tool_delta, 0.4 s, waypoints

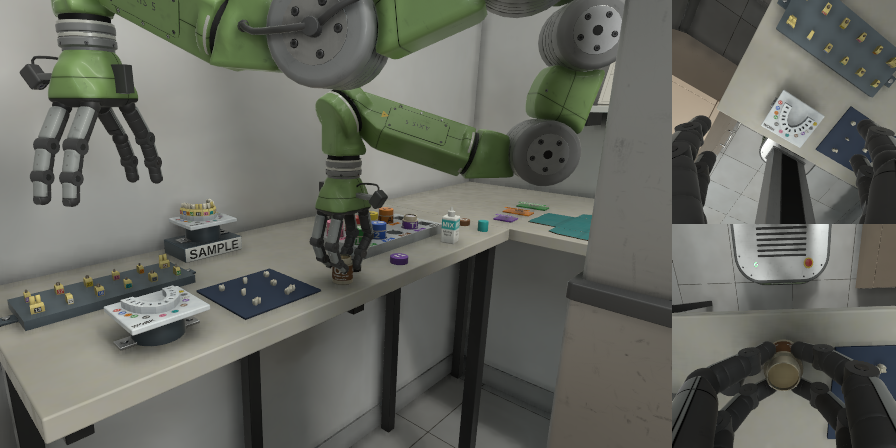R 13 267 756, 0 100 0, -71 0 -70, 12, tips 19 -14 146, 18 14 146, -18 13 146, -18 -14 146. L -278 96 552, 1 100 0, 23 0 97, 126, tips 18 74 147, 18 -74 147, -18 -74 147, -18 74 147. Base. Camera 304, 0 26 97, 100 -1 0

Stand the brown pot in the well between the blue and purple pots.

R496487466500500500488t499507497i500487495m500488496r500513495 L500500500 B500500500
